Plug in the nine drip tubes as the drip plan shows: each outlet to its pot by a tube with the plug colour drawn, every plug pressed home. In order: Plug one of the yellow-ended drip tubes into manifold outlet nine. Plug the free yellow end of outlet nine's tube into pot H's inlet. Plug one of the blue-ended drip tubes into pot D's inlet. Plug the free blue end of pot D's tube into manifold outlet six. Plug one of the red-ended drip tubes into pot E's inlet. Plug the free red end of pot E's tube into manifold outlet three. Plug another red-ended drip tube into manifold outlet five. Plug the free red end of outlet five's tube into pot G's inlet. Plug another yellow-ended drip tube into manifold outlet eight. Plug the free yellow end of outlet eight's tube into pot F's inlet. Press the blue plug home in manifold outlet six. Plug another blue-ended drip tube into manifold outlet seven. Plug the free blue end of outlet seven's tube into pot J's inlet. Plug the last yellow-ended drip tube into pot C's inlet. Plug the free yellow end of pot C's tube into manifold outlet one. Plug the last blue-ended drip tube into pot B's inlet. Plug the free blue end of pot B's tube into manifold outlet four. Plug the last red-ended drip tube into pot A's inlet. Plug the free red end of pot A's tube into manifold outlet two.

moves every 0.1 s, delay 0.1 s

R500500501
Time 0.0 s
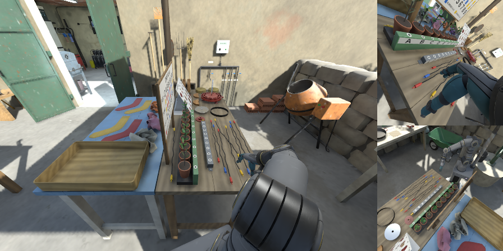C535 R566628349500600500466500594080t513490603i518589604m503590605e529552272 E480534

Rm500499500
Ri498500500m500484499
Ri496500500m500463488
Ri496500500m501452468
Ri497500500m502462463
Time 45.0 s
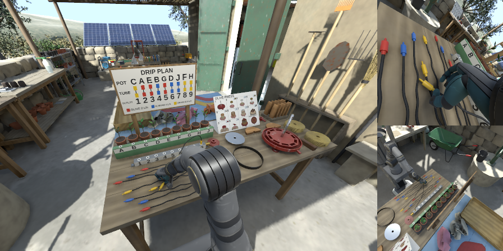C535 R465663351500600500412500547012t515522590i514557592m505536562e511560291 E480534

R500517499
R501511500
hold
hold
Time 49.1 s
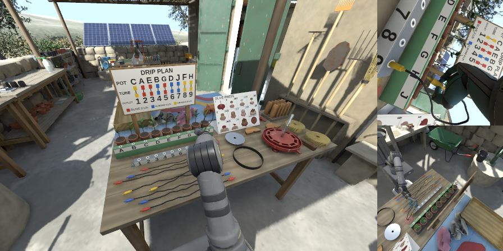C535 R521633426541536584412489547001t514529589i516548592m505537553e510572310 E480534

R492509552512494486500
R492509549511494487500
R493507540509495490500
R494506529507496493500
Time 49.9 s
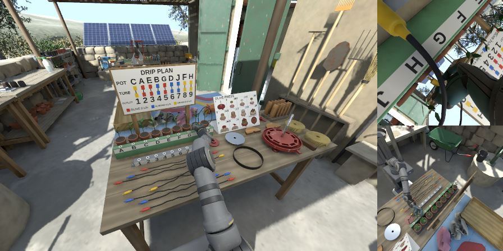C535 R518636448538513592408500538001t514529589i516548592m505537553e510594326 E480534

hold
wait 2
R500501500501500503500t503514493m500501500
R501503501501500506500
R501505501501500508500
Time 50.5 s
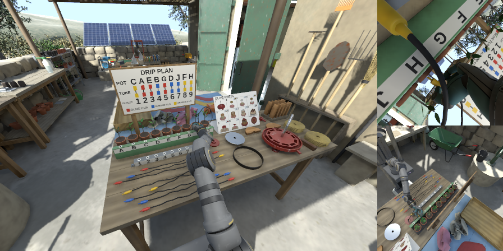C535 R518636448538512592407500538001t514529589i516548592m505537553e510594326 E480534

R501506501501500509500
R500506500
R500506500
R500506500
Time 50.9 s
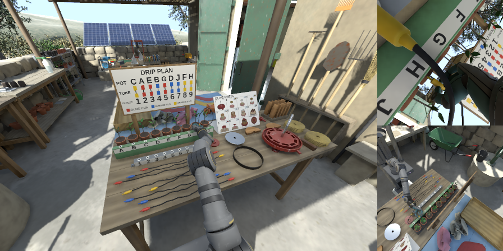C535 R518638449537514592408492538001t515529589i516548592m505538553e511596327 E480534

R500506500
R500506500
R500506500
R501506500
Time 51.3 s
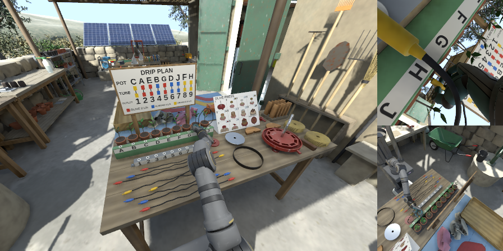C535 R518639449536515592408490538001t514529589i516548592m505538553e511597327 E480534

hold
R501503500
hold
hold
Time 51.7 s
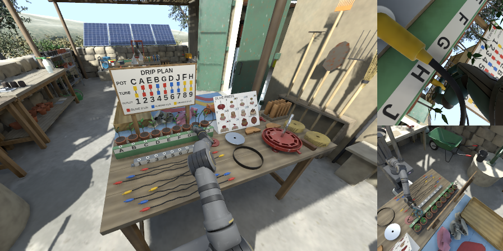C535 R518640449536514592408490538001t514529589i516548592m505538553e511598328 E480534

hold
R501503500
R501504500
R501506500
R501508500
R501510500
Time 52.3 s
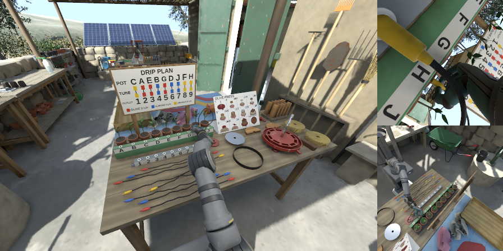C535 R518641449536514592408490538001t514529589i516548592m505538553e511598328 E480534

R501512500
R501513500t505514494i503485489
R501513500
R501512500
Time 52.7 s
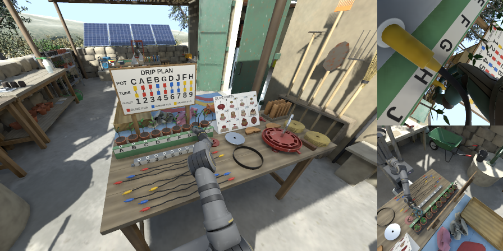C535 R518642449536514592408490538001t513529589i516548592m505538553e511599329 E480534

hold
Rt503514492i503485490
hold
hold
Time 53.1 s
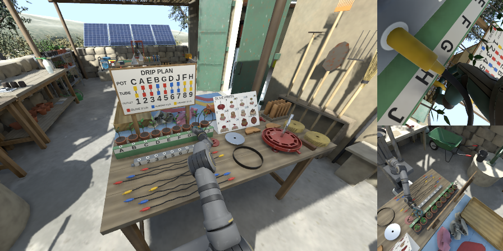C535 R518643449536514592408490538001t512529589i516548592m505538553e511600329 E480534

hold
R501507500t505512494i503487492
R501506500t502505498i501494497
R501504500t500499500i500499500
R500503500t500499500i500501500
R499501497t501498500i500501500
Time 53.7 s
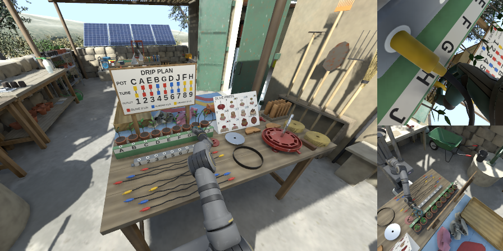C535 R518644449536515592408490538002t510529589i515549592m505538553e511600329 E480534

R498498491500500500500t501498500i500502499
R498495478498503503500t501495500i500504499
R500492464495506507500t501494501i499507499m500499504
R505488448492511513500t502497501i499505500m500500505
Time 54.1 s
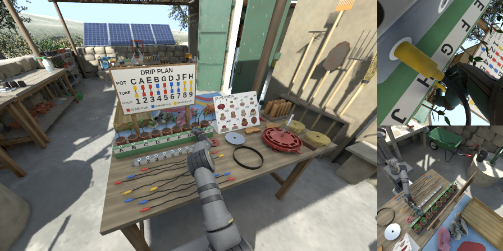C535 R518644446537515592408490539006t511526589i515551592m505538553e510597327 E480534

R509486436489515518500t503499501m500500505
R508485429487516523500t503500501m500500505
R501487426486516526500t503500500m500499504
R486491429487514528500t502500500m500499504
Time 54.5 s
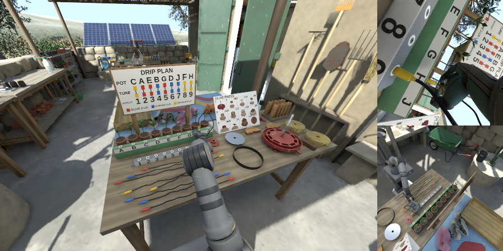C535 R520640429545530584417480551012t513522590i514556592m505538558e507580316 E480534

R470495433488512529500
R456498438488509528500
R447500440488507527500
R443501442488505526500
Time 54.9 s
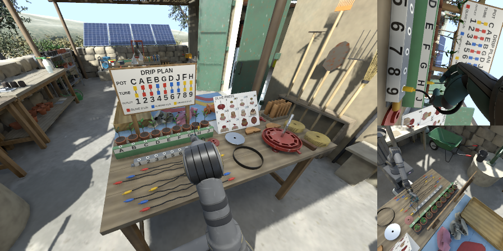C535 R513639407542554573433465565011t515523590i514556592m505537562e508566301 E480534

R442502443488503525500t499500500
R441502443487502523500
R441502444487501521500
R441505444486500520500
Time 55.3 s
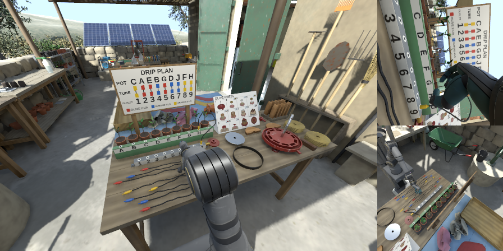C535 R495639389528572563447457573011t515523590i514556592m505537562e510559288 E480534

R441507444485499519500
R442511445483499517500
R442513446481499516500
R443516446480499515500
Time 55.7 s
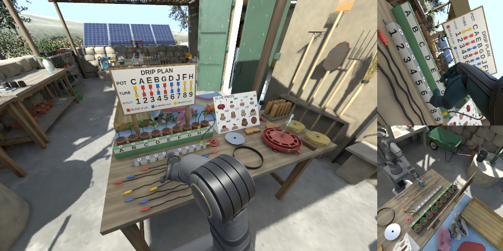C535 R476642371512585551456458579011t514523590i514556592m505537562e513556281 E480534

R443517446479499515500
R443517447478500515500
R444518448477501515500
R448521452477502514500
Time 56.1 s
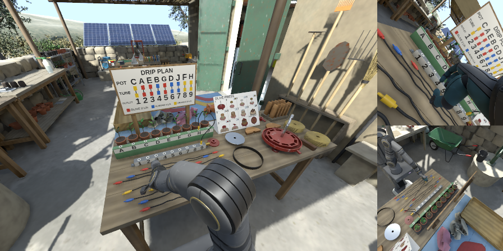C535 R457647354497595532461470587011t514523590i514556592m505537562e512556278 E480534

R453524457477502512500
R460527464479503509500
R466528470480503507500
R474525478484503505500
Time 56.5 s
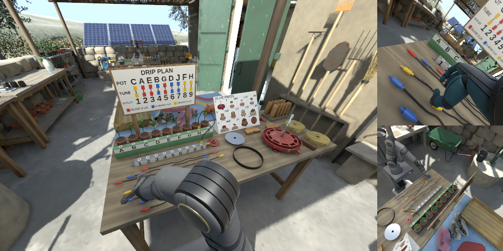C535 R442655339485598509466486593011t514523590i514556592m505537562e506558279 E480534

R482519485488502504500
R490511491
hold
R499502499
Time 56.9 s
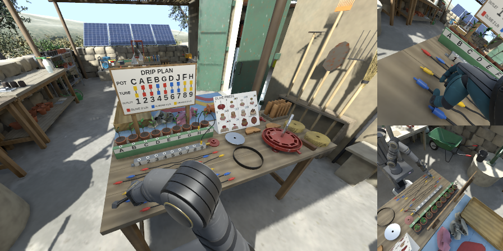C535 R435661332480598495469499595011t514523590i514556592m505537562e500560281 E480534

hold
hold
hold
hold
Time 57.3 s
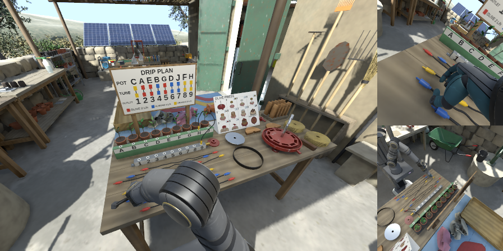C535 R434662332480598494469500595011t514523590i514556592m505537562e500560281 E480534

hold
R502499501
hold
hold
hold
R501500501
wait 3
R494505500e491504498
R488511499500501499500
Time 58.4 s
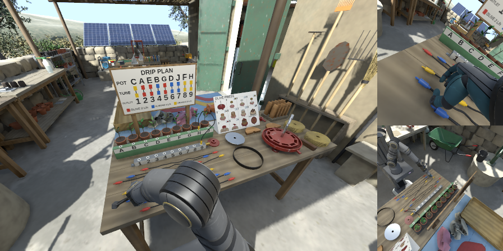C535 R434662332480598494469500595011t514523590i514556592m505537562e500560281 E480534

R485517498
R487520498
R491519499
R494517499
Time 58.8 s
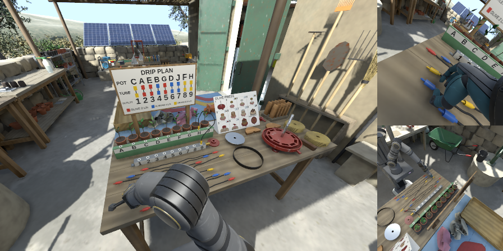C535 R431666331481598494470500595011t514523590i514556592m505537562e495563281 E480534

R497511499
hold
hold
hold
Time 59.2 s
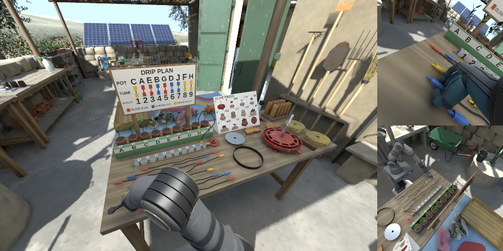C535 R429671331481598494470500595011t514523590i514556592m505537562e491566281 E480534

R500500500499500500500
hold
hold
hold
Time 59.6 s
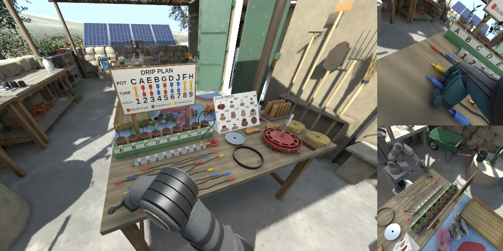C535 R429671331481598494470500595011t514523590i514556592m505537562e491566281 E480534

R501500501
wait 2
Rt500502500i500497500
Rt501505500i501495500
hold
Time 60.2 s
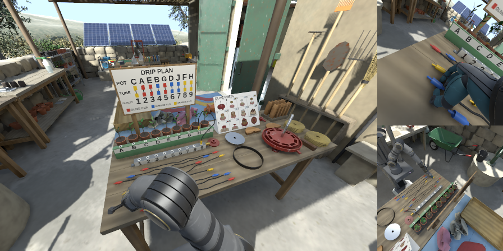C535 R429671331481598493470501595010t514523590i514555591m505537562e491566282 E480534

R500501501i500495500
Rt500502500i500495500
Ri500495500
Rt500500499i501498499
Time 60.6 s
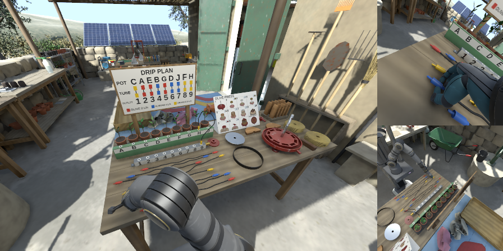C535 R429671331481598493470501595003t515527590i515550592m505537562e491566282 E480534

Rt501507496i502493495m500500498
Rt501513493i503488492m500500497
Rt501514493i502487492
R501498500i502488494m500500497
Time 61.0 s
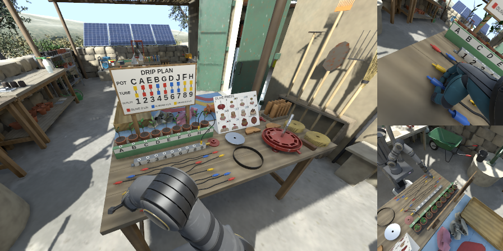C535 R429671331481598493470501595001t515528589i516548590m505537560e491566282 E480534

R501494500502498500500t501509497i501492497m500500497
R501487500504496500500t501506498i500495498
R501476502507492500500m500500497
R503465505510489499500i501494497
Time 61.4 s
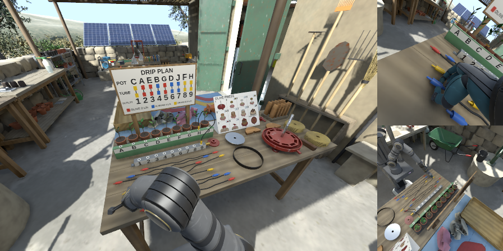C535 R429669331481598495468498595002t515528590i515548591m505537557e492565281 E480534

R507459514515485496500m500500498
R511458523520484493500m500500498
R515460532523483490500
R518462538525483489500
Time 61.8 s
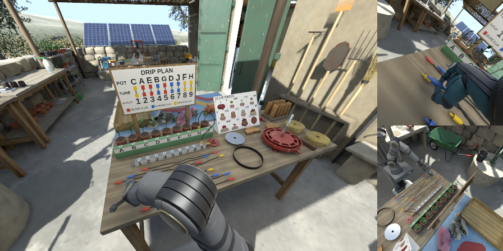C535 R431657336485598509453485587002t515528590i515548591m505537554e498561279 E480534

R520464541526484487500t501507497i501493497m500501499
R520465541526485486500t501509496i502491496
R520467541526487486500t501510495i502490495
R519468540526488485500t502512494i503488493
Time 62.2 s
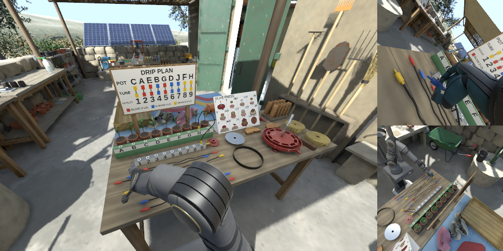C535 R437646349495594534436471571002t515528590i516548591m505538553e504558278 E480534

R519472541525489484500t502514493i502487492
R519477541524489483500t502515492i503486491
R520483543523490481500
R521489545522491479500t502516492i503485491
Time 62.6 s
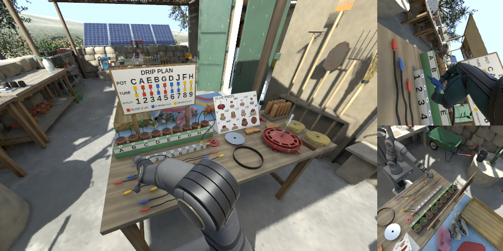C535 R443637362504582557423466554001t515529589i516548591m505538553e507557279 E480534

R521493546522491477500
R522495547522491476500
R523496549522491475500
R522497550522490475500
